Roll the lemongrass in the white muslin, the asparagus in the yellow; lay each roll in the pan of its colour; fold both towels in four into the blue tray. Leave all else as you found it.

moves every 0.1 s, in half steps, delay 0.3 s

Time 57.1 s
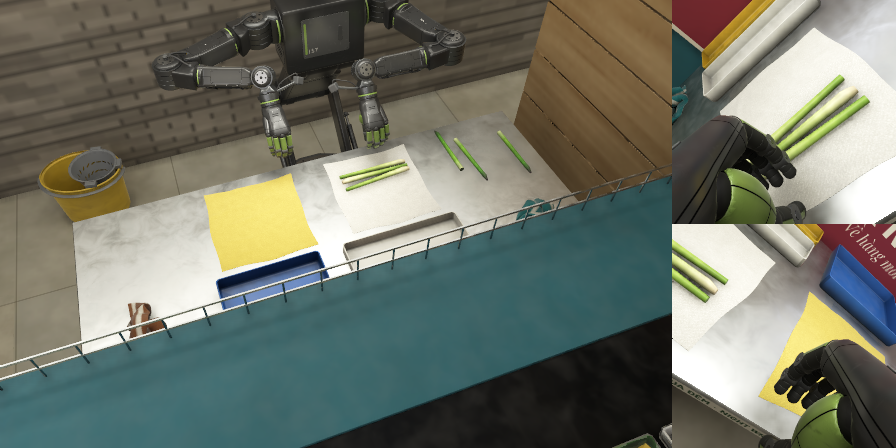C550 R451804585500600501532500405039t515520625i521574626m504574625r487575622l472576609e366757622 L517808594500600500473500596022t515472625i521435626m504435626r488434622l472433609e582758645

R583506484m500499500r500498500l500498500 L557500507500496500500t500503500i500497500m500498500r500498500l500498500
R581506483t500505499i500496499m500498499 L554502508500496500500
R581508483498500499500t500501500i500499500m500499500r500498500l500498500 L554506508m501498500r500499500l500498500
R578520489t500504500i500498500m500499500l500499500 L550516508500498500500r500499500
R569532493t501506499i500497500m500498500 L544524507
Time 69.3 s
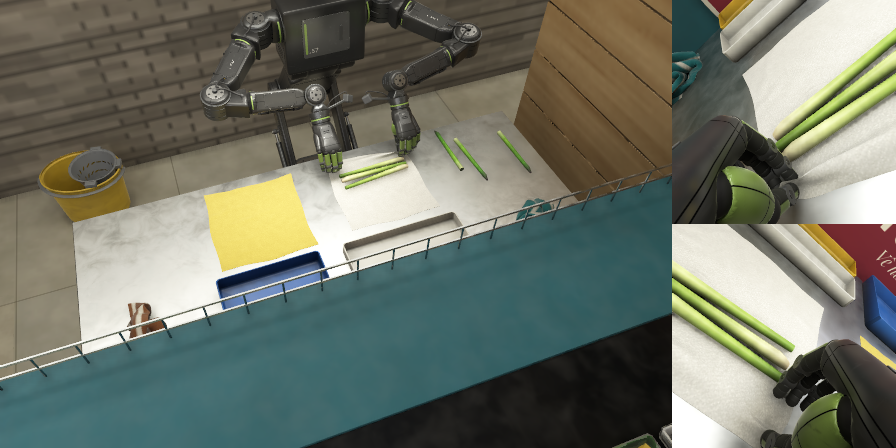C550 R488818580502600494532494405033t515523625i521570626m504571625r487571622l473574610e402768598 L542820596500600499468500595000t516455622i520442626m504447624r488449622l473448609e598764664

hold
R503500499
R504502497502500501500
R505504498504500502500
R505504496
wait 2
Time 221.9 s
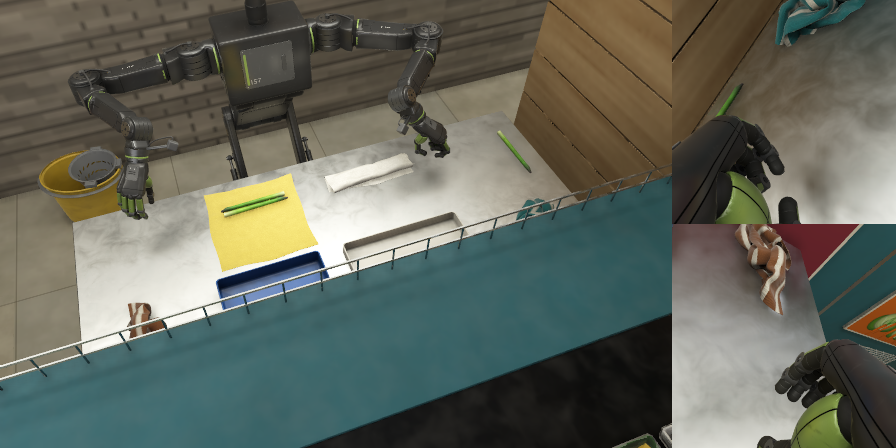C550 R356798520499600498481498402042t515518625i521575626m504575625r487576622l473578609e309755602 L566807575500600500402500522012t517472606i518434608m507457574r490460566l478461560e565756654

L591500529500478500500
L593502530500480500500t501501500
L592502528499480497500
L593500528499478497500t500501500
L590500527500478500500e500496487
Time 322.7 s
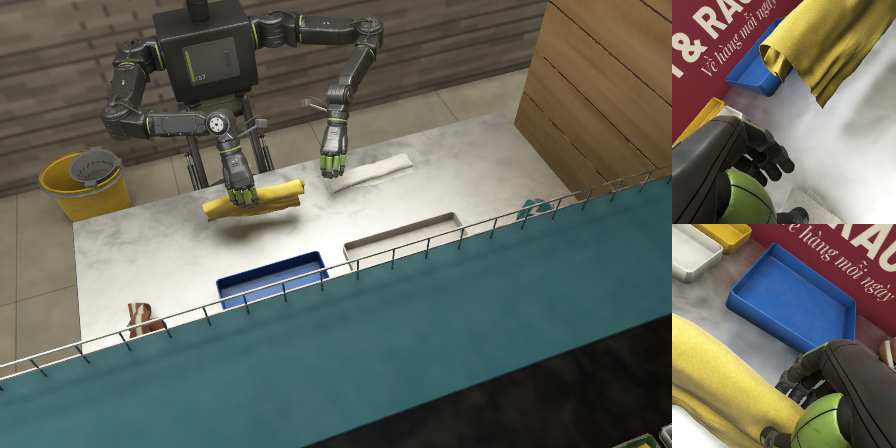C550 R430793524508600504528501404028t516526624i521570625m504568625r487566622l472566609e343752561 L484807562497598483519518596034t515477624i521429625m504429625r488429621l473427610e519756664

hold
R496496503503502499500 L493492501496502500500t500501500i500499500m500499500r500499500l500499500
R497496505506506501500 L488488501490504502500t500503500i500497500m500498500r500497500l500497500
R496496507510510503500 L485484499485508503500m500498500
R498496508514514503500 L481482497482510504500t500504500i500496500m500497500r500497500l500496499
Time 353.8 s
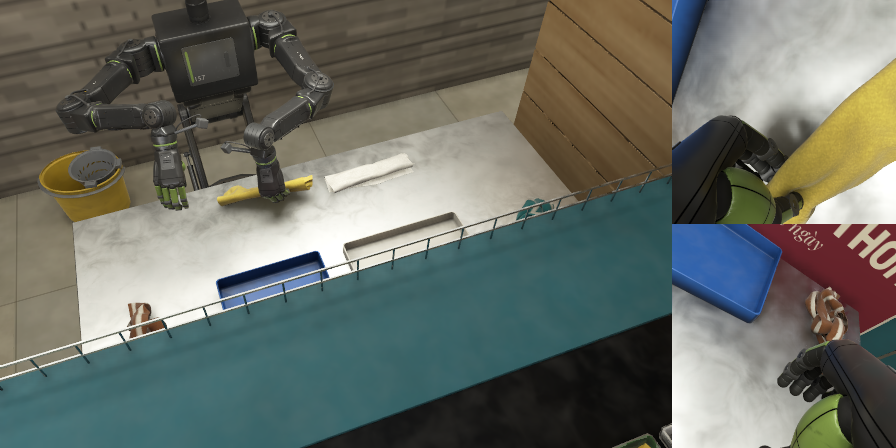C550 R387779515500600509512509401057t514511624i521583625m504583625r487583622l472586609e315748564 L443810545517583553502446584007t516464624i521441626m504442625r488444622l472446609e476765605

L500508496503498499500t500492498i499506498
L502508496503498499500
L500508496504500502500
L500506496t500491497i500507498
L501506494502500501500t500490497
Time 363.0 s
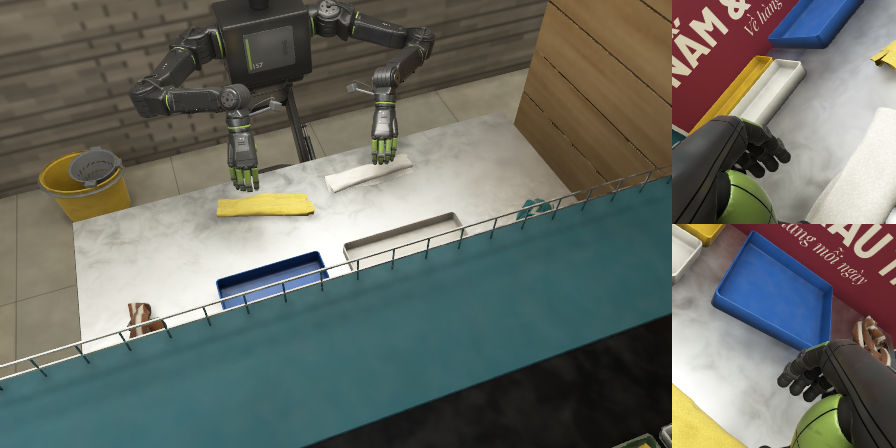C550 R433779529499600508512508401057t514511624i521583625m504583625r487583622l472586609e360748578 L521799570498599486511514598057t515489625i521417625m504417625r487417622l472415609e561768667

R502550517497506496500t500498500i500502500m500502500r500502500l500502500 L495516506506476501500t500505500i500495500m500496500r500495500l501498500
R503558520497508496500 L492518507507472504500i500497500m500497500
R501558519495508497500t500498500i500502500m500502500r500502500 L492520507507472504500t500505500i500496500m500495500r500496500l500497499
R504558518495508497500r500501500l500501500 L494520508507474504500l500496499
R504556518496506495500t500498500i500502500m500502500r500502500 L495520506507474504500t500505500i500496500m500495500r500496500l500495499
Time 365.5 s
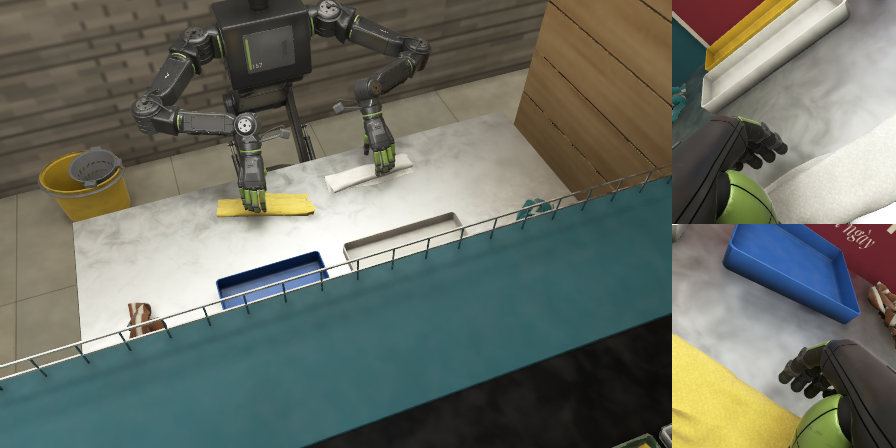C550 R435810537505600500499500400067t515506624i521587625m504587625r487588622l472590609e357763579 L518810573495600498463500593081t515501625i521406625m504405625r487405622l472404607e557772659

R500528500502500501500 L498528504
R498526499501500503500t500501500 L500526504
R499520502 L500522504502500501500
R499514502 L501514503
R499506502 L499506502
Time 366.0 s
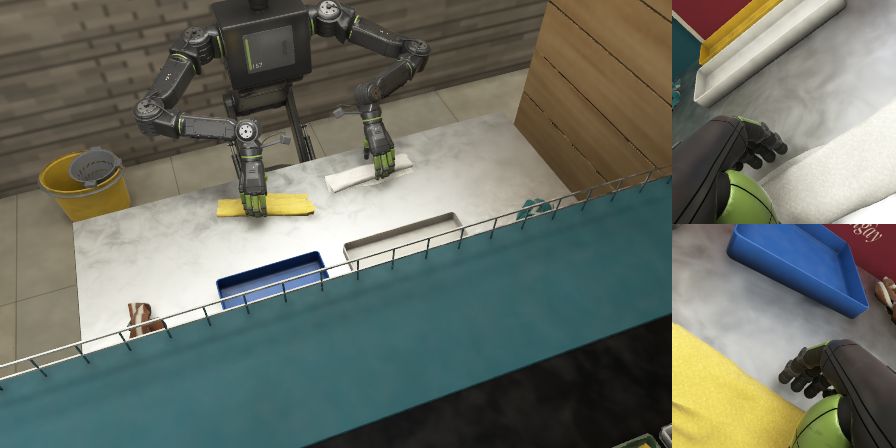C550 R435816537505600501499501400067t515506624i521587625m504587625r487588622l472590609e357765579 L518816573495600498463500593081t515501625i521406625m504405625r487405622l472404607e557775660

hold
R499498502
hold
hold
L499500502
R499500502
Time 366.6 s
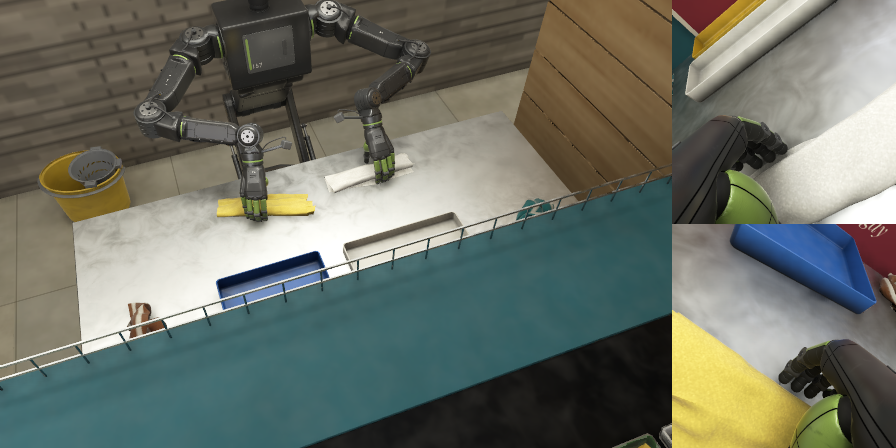C550 R435820537504600501499501400066t515507624i521587625m504587625r487588622l472590609e358767579 L519820574495600499463499593081t515501625i521406625m504405625r487405622l472404607e557776661

R499502502 L499500502
L499500502
R499502502
hold
Rm501500500 L497500501
hold
L499500502
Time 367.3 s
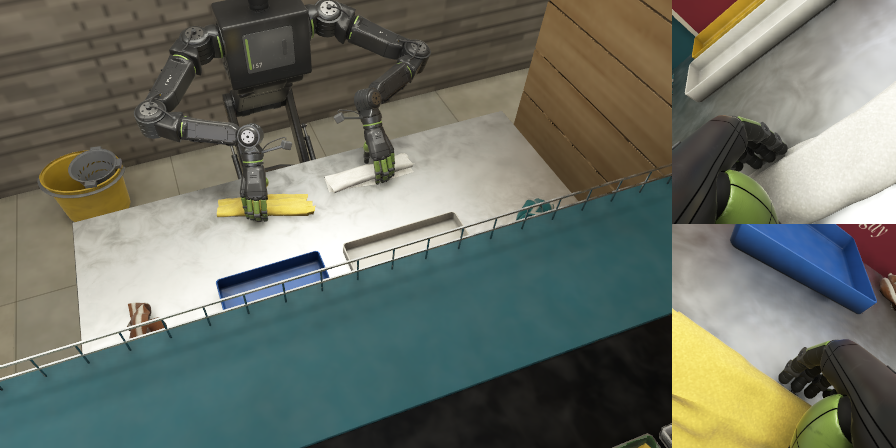C550 R435820537504600501499501400066t515507624i521587625m504587625r487588622l472590609e358767579 L519820574495600499463499593081t515501625i521406625m504405625r487405622l472404607e557776661

hold
Rm500500501
hold
Rt500503500i500496500m500496501r500496500l501496500 Lt500496500i500504500m500505500r500504500l500503501
Rt500504500i500498500m500499500r500494500l501494500
Rt500509500i500496500m500497500l500495500
Rt500511500i500495500m500496500r500496500l500497500 L499500502t500498500i500502500m500501500r500506500l500505502
Rt500506500i500496500r500497500l500498500 Lt500494500i500504500m500502500
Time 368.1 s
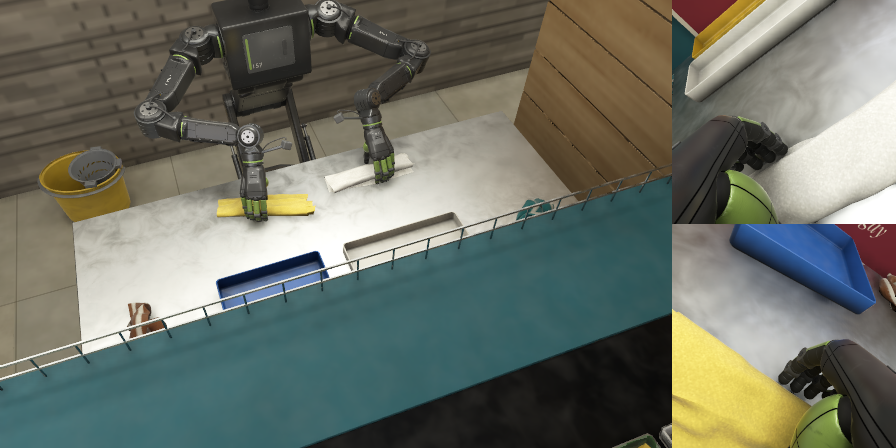C550 R435820537504600500499500400063t515508624i521585625m504586625r487586622l473586610e358767579 L519820574495600499463499593077t515499625i521408625m504407625r487407622l472406608e557776661

Rt501508499i500495500m500494500r500495500l500496500 Lt500497500i500504500m500505501r500503500
Rt501507499i500494500m500493500r500495500l500495500 Lt500497500i500503500
Rr500495500l500495500 Li500502500m500501500r500503500l500503500
Rt500504500m500496500r500495500l500496500 Lt500493500i500504500m500502500r500504500l500504500
Rt500503500r500495500l500497500 Lt500499500i500501500m500501500r500504500l500503499
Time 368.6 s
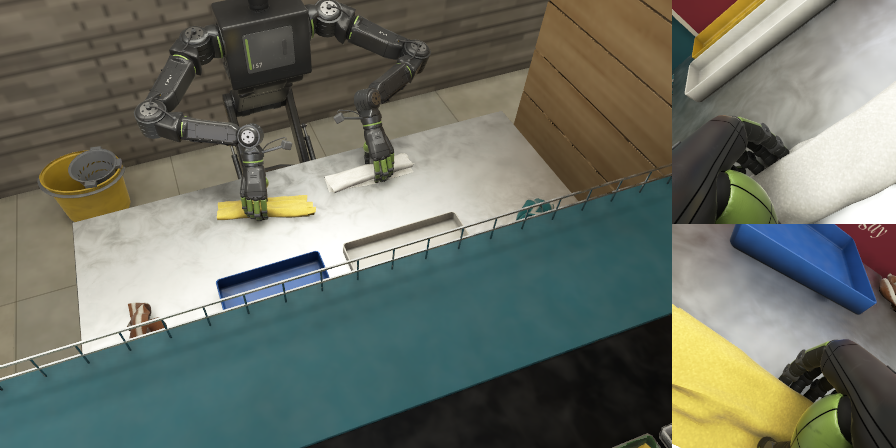C550 R435820537504600501500501400047t515519624i521580626m504582625r487579622l473580609e358767579 L519820574495600499463500593067t515494625i521413625m504411625r487414622l472412610e557776661

Rm500497500r500496500l500497500 Lt500496500i500503500m500503500r500504500l500502499
Rt499502500r500496500 Lt500494499i500505500m500505500r500504500l500503500
Rt499502500
Rt499501500m500499500r500498499l500501500 Lt500492499i500506499m500505500r500504500l500504500
Rt500503500i500496500m500496500r501500499 Lt500492499i500506499m500506500r500505500l500504500
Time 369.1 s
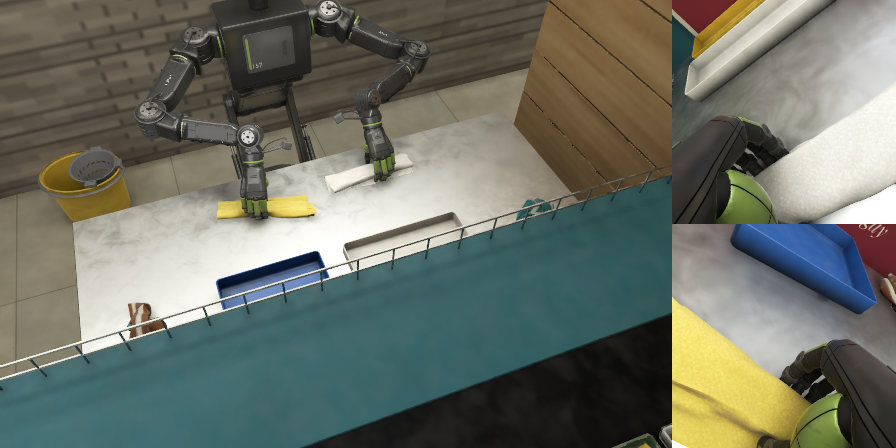C550 R435820537504600501500501400043t516519625i521577626m504577625r487574622l473574609e358767579 L519820574495600499463499593059t515489625i521417625m504414625r487419622l472417609e557776661

Rt500506499i500497499m500499500r501497500l500499500 Lt500492499r500505500l500504500
Rt500511498i500495499m500498500l500498500 Lt501492499i500506500m500504500r500505500l500503500
Rt500513498i500494499r500497500 Lt501492499m500503500r500505500l500503500
Lt500492499i500505500m500503500l500503500
Lt500493500i500505500m500504501r500504500l500503500
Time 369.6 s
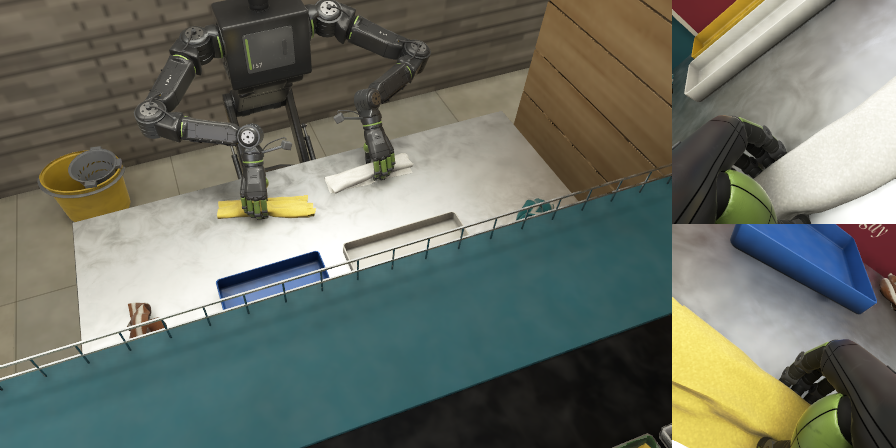C550 R435820537504600501500501400043t515518625i521576625m504575625r488573622l472574609e358767579 L519820574495600499463499593047t515483624i521422625m504421624r487423622l472423609e557776661

Rt500510498i500495499m500497499r500497500l500498500 Li500505500l500504500
Rt500506499i500495500m500496500r500497500l500497500 Lt500494499i500505499m500503500r500504500l500504500
Lt500493499i500506499m500504500r500504500l500504500
Rt500506499r500498500l500498500
Rt500506499i500496499m500498500r500497500l500497500 Lr500502500l500503500
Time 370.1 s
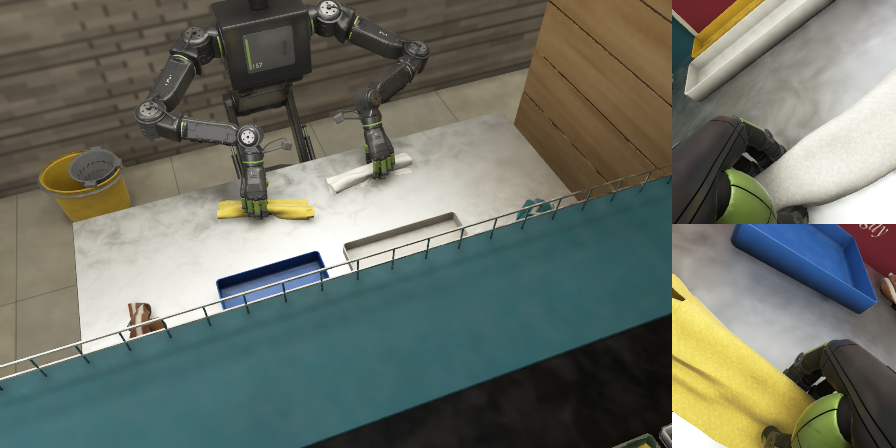C550 R435820537504600501500501400029t515527623i521571625m504572624r488569622l472571609e358767579 L519820574495600499463499593034t516476624i521429625m504427625r487430622l472428609e557776661

Rt500506499i500496499m500497500 Lt500493499i499506499m500502500r500502500
Rt500506499r500498500l500497500 Lt500492499m500502500l500502500
Ri500497500m500498500r500498500 Li500506499r500502500l501502500
Rt500505499i500497500m500498500l500498500 Lt500491498i500507499m500502500
Ri500497500r500497500 Lr500502499l500502500
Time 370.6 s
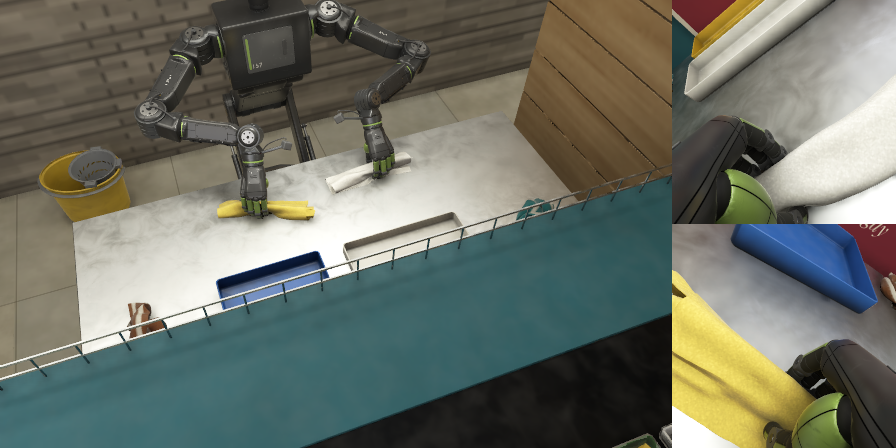C550 R435820537504600501500501400021t515532623i521567624m504569625r488566622l472568609e358767579 L519820574495600499463499593031t516476624i521430625m504430625r487433622l472431609e557776661

Ri500497500m500498500l500498500 Lm500502500
Rt500505499i500496499 Lr500502499
Rt500505499m500498500r500498499l500498500
Lt500490498
Rt500506499r500498500 Li500507499
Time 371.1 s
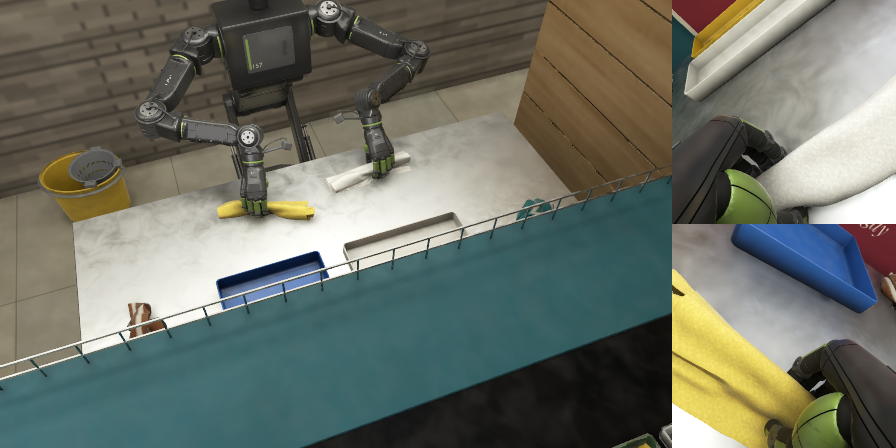C550 R435820537504600501500501400017t515533623i521565625m504566624r488563622l472565609e358767579 L519820574495600499463499593031t515476624i521430625m504431625r487434622l472433609e557776661

Ri500497500m500499500r500498500l501499500
Lr501502500
Rt500506498i499496499m500499500r500497500l500498500 Lr501503500l500501500
Rt500507498i499495499m500499500 Lm500502499
hold
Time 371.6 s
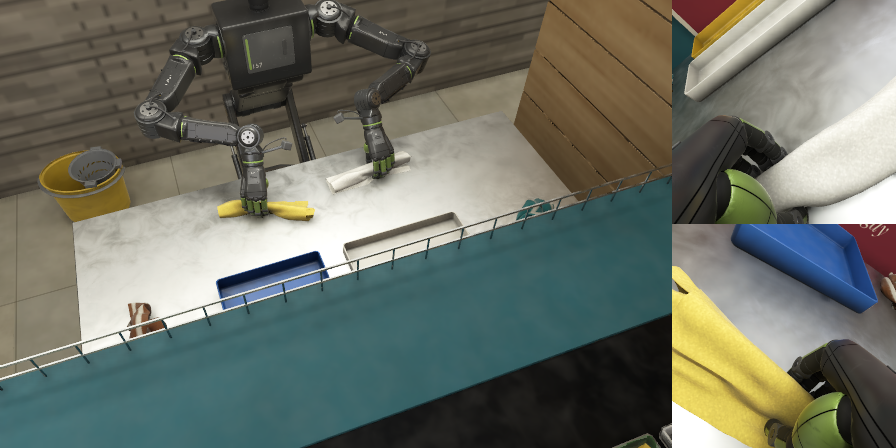C550 R435820537504600501500501400015t516534623i521564625m504564624r487562622l472563609e358767579 L519820574495600499463499593031t515476624i521430626m504431625r487434622l472434609e557776661

Rm500499500 Lt500490498i500506499m500502500
Rr500498499 Ll500501500
Rl500499500 Lr500502500
Ri500495499m500499500 Lt500492499i500505499m500502500r500503500l500502500
R499498502
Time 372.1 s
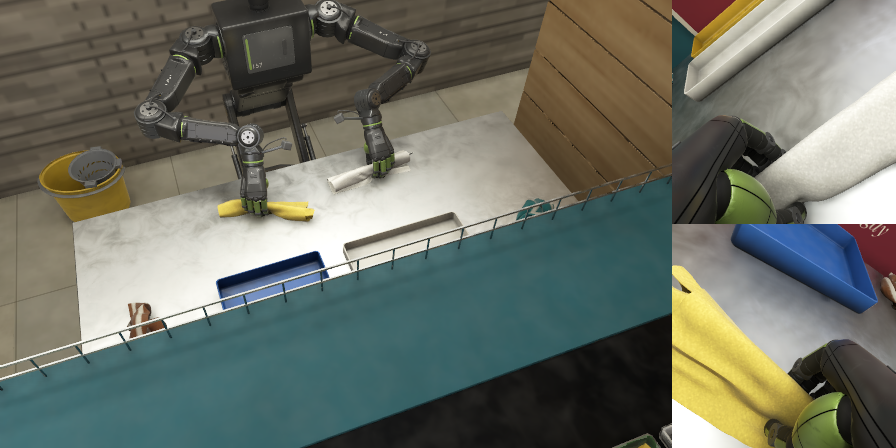C550 R435820537504600501500501400015t515534624i520564625m504563624r487561622l472562610e358767579 L519820574495600499463499593024t515473624i521434625m504433624r488436622l472435609e557776661

R499496502 L499496502t500491498
R499494502t500508498r500498500 L499492502i500506499m500502500r500503499l500502500
R499490502 L499488502t500490498
R499486502500500500500m500499500l501499500 L499486502
R499484502 L499484502m500501500r500503499l501502500
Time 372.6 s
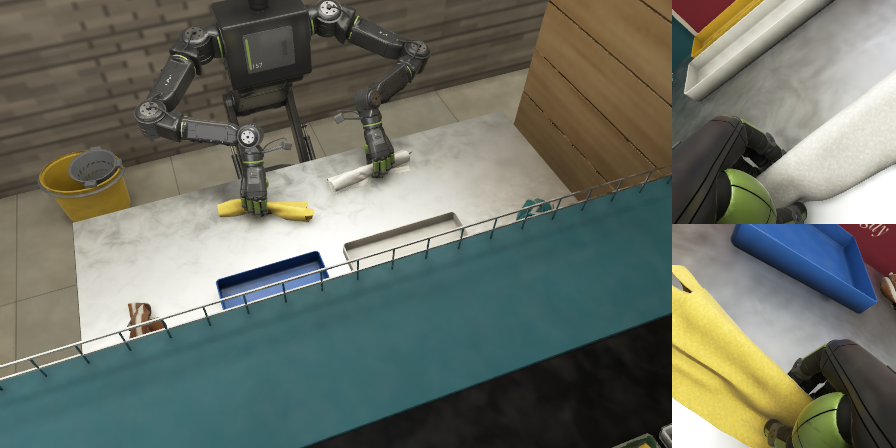C550 R435820537504600501500501400015t516533624i521564625m504562625r487561622l472561610e358767579 L519820574495600499463499593023t516473624i521435625m504435625r488437622l472436610e557776661

R499482502i500494499r500498499 L498482499t500490498i500506499m500501500
R499480502 L499480497r500504499
R499478502t500509498l500499500 L499478497m500502500l500502499
R499478502i500493498m500498500r501498500 L501478498t500489498i500506499
R499478502r501497500 L501478498t500489497l500502500
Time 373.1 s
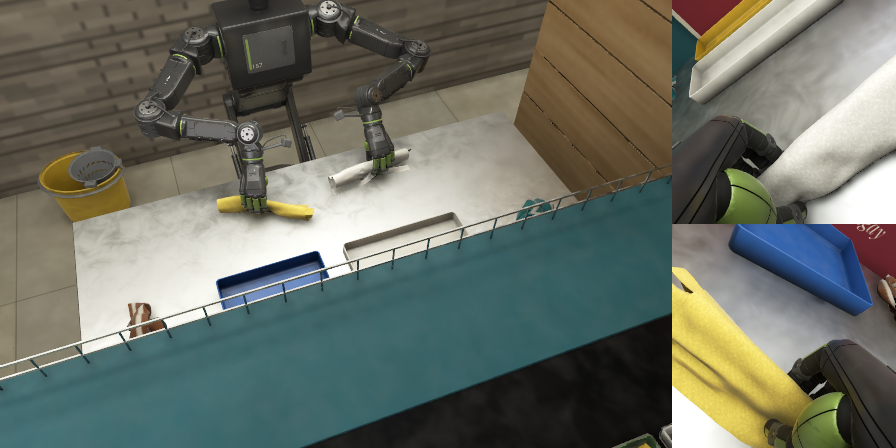C550 R435817537503600501499501400015t516534624i521564626m504562625r487560622l473561610e358766579 L519817573495600499463499593021t516472624i521436625m504437625r487438622l472438610e557775660

R499480502t500510497l500499500 L500480500t500488497i499507499m500501500r500504500
R499484502i500493498m500498499r500497499 L498482499i499507498m500501500l501502500
R499488502l500499500 L498486499
R499490502 Lt499488497m500501500
L499496502
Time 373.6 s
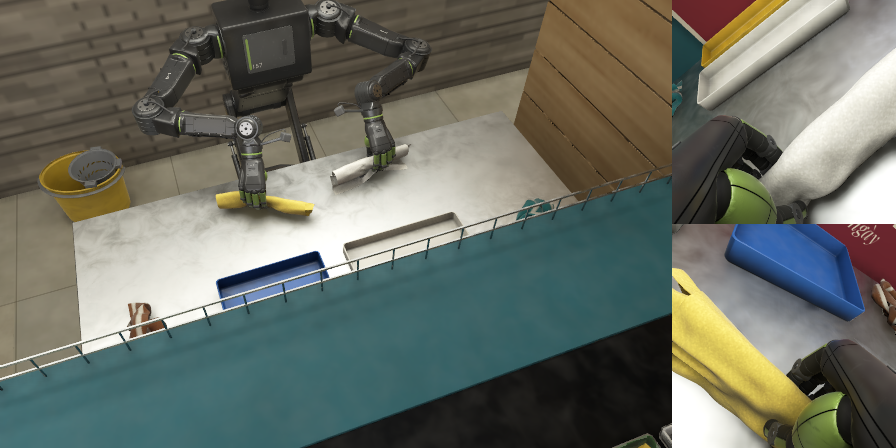C550 R435812537504600501499501400014t516533624i521563626m504561625r488559623l473560610e358763579 L519812573495600499463499593019t517472625i521438626m504439625r487440622l472440610e557773659

hold
L499496502l500502500
Lm500501500r500502500
Li500506499
hold
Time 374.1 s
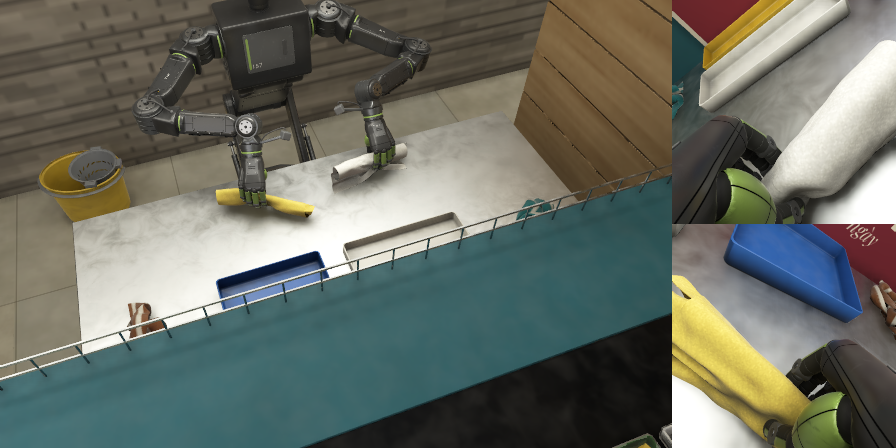C550 R435811537503600501500502400014t516533624i521563626m504561625r487559622l473559610e358763579 L519811572495600499463499593015t516469624i520439625m504439625r487443622l472441609e557773659

Lt500490497
Li500507498m500501499
hold
hold
hold
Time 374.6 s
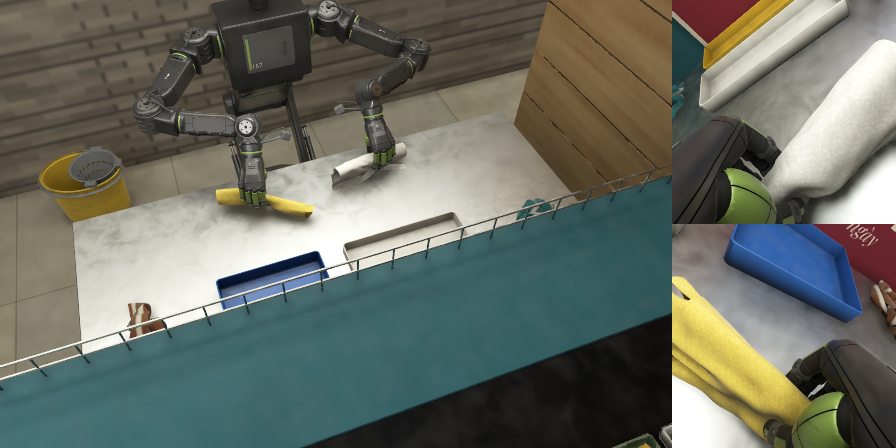C550 R435811537503600501499502400014t516533624i521563626m504561625r487559622l473559610e358763579 L519811572495600499463499593015t516468624i521439626m504440625r487443622l472442610e557772659

Ri500493498
hold
hold
hold
hold
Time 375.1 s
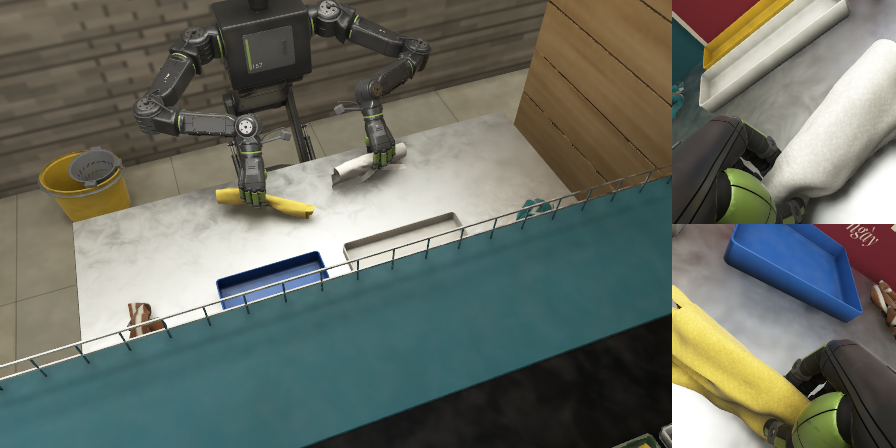C550 R435811537503600501499502400013t516534624i521563626m504561625r487558622l473559610e358763579 L519811572495600499463499593014t516468624i521439626m504440624r487443622l472442610e557772659

hold
hold
hold
hold
R500494500500496500500 L499492497499502497500
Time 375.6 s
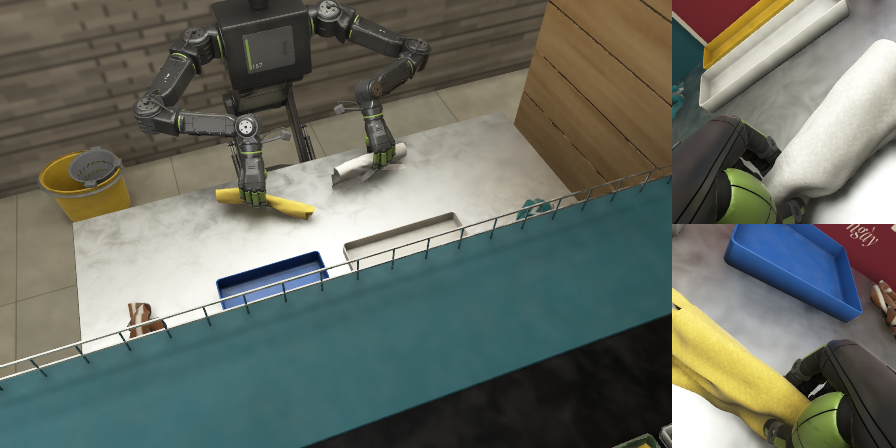C550 R435811537503600501499502400013t516534624i521563626m504561625r487558622l473559610e358763579 L519811572495600499463499593014t516468624i521439626m504440624r487443622l472442610e557773659

R499488497499492502500 L500486491499506497500
R500482496499488502500 L500478482498510495500
R502478496498484504500 L501472476500512491500
R502478496498482504500 L502472474500514491500
R500478496500482504500 L503472472498514490500
R502476496498482504500 L502470474498514490500
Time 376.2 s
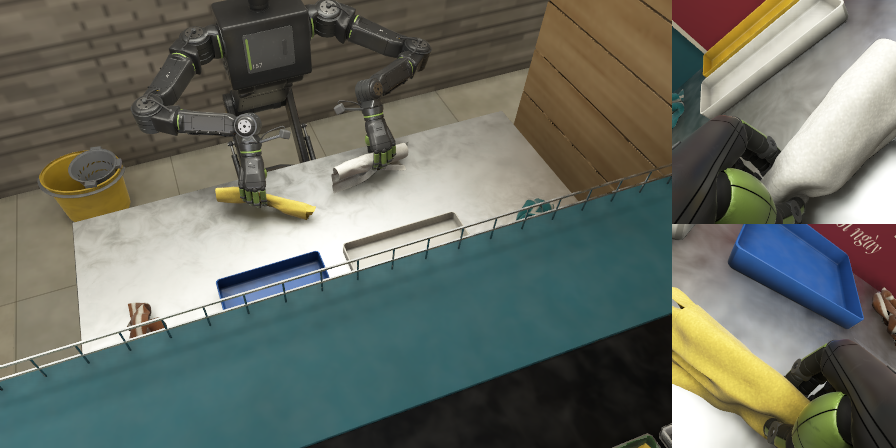C550 R435809536502600501505501400013t516534624i521562625m504561625r487558622l473559610e357762579 L519809570497600499467500594014t516468624i521439626m504440624r487443622l472442610e556772657

R502476496497482505500 L502470474498514490500
R502476496497482505500 L504470475497514492500
R502476496498482504500 L503472477497512492500
R501480498499486502500 L503476481497510492500
R500488500499492502500 L500482487498508495500
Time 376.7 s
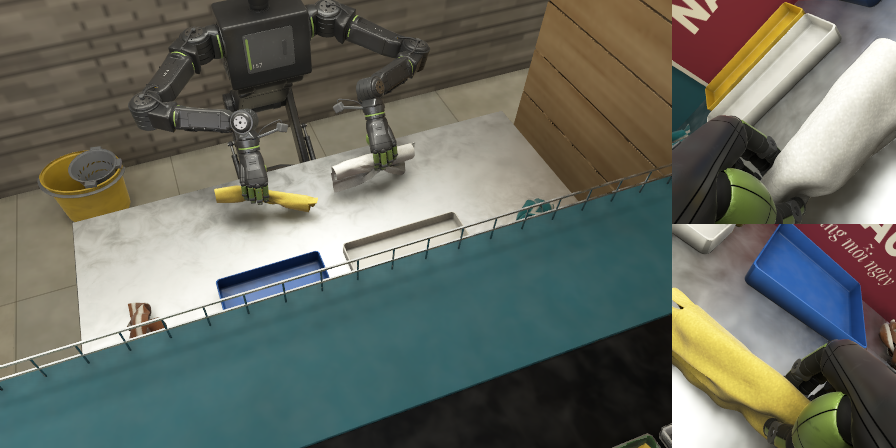C550 R436804535497600500522501402013t516534624i521562625m504561625r487558622l473559610e357759579 L521802562506600498480503598014t516468624i521439626m504440624r487443622l472442610e554768651

R500492500
R500496500498498499500 L500494500
hold
R498498504500500500500
hold
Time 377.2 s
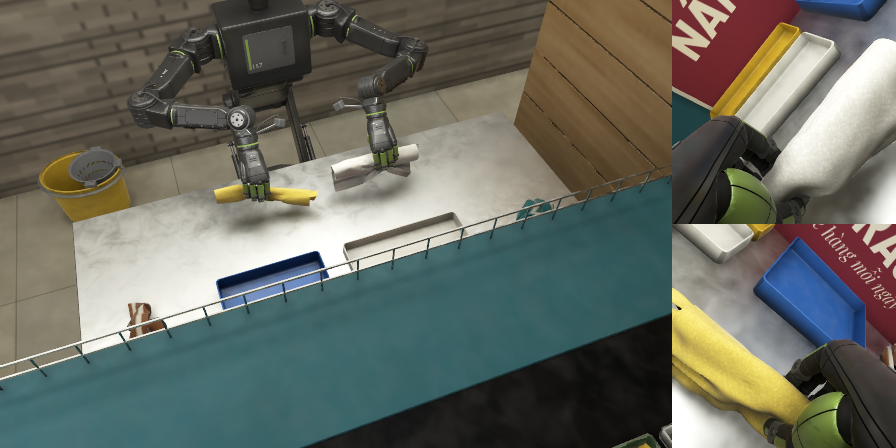C550 R436800534495600499532500405013t516534624i521562625m504561625r487558622l473559610e356757579 L521797557511599496488505599014t516468624i521439626m504440624r487443622l472442610e553765648

hold
L499498502
R501498503
hold
hold
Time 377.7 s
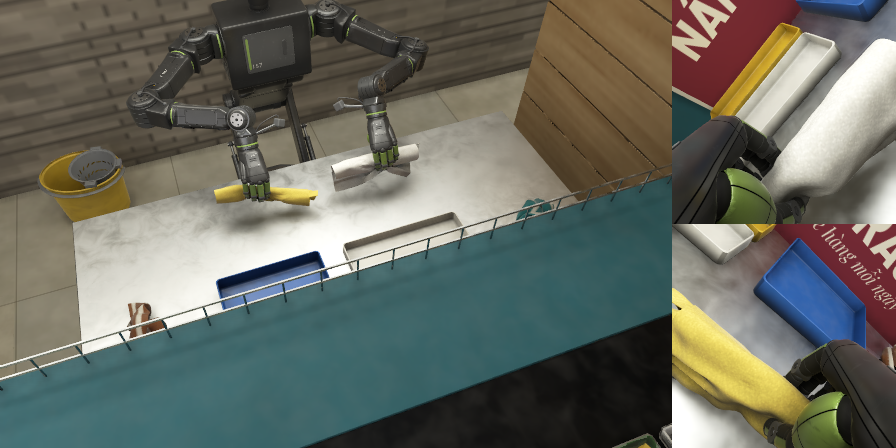C550 R436800534495600498532500405013t516534624i521562625m504561625r487558622l473559610e356757579 L521797557511599496488505599014t516468624i521439626m504440624r487443622l472442609e553765648

hold
hold
B501500500
B502500500
R499496502 B504500500
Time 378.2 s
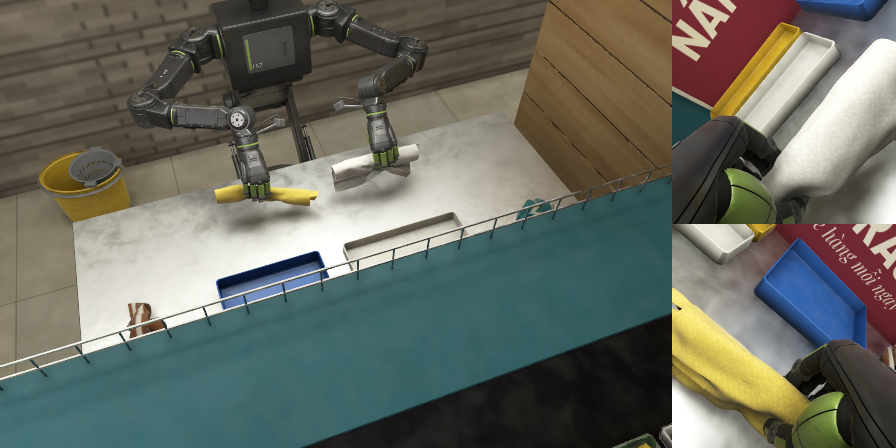C550 R436800534495600498532500405013t516534624i521562625m504561625r487558622l473559610e356757579 L522797557511599496488505599014t516468624i521439626m504440624r487443622l472442609e553765648

B506500500
B507500500
B508500500
B509500500
B510500500
